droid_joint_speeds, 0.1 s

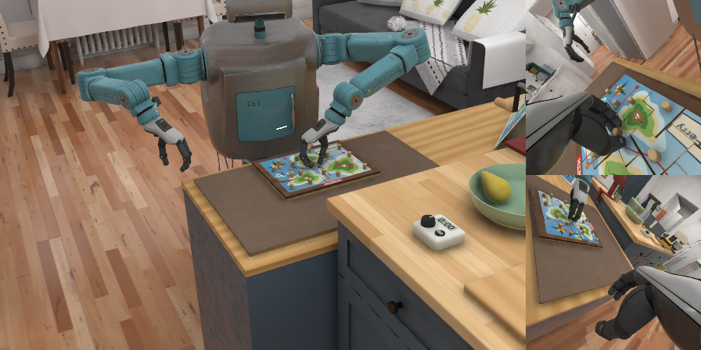R joints 104 82 -79 114 103 -63 -15, 500 -331 119, 0 0 -100, 71 71 0, 50, tips 15 14 124, 24 79 125, 7 80 125. L joints 122 44 -115 118 103 -36 -16, 468 83 43, 1 0 -100, -16 99 0, 17, tips 14 -31 125, 24 -61 125, 6 -64 125. Torso joints 152. Base. Camera 2191 -370 968, -87 15 -48, 20 98 -6

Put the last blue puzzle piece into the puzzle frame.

[0.00, 0.00, 0.00, 0.00, 0.00, 0.00, 0.00, 0.48, 0.000, 0.000, 0.000, 0.000, 0.000, 0.000, 0.000, 0.000, 0.000, 0.00, 0.00, 0.00, 0.00, 0.00, 0.00, 0.00, 0.79, 0.000, -0.013, -0.002, 0.000, 0.000, 0.000, 0.000, 0.000, 0.000, 0.000, 0.000, 0.000, 0.00]
